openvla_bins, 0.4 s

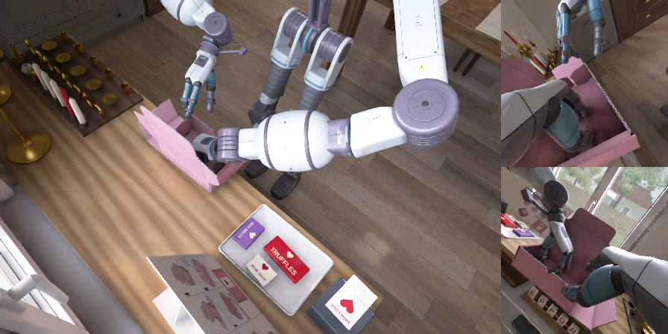R -177 -202 1142, -21 79 57, -41 46 -79, 43, tips 61 39 150, 30 125 155, 9 79 154. L -131 -12 1123, -4 54 84, 77 55 -31, 28, tips 22 -33 152, 29 -81 153, 6 -83 153. Camera 1720, 6 -55 -83

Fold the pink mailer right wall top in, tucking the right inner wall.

110 102 179 89 102 130 92 128 128 128 128 128 128 128 128 128 128 128 128 128 128 128 76 128 128 128 128 128 128 128 128 128
